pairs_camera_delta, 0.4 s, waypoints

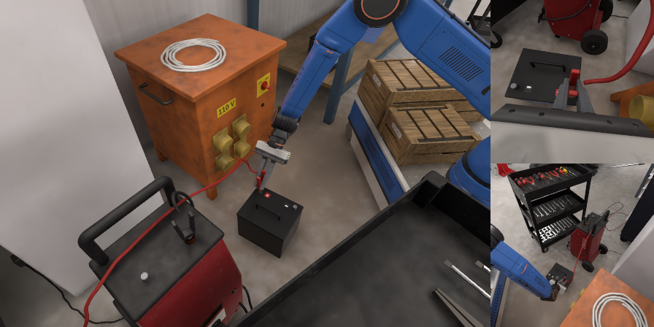R 56 86 1120, -34 92 22, -84 -40 37, 17. Camera 1122, -1 -67 -74

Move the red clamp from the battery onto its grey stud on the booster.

position x=-40 y=-36 z=-144 rotation rx=+8.3 ry=+6.0 rz=+11.2 grip=-17
